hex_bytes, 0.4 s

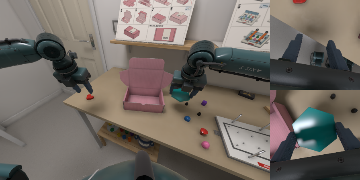R 221 279 330, 14 95 29, 93 -3 -36, 79. L -239 265 335, 2 97 25, 100 0 -7, 50. Base. Camera 411, 0 62 79, 100 0 0

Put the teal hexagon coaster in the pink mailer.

6883847D58987996445008008008008008008008CB800800800
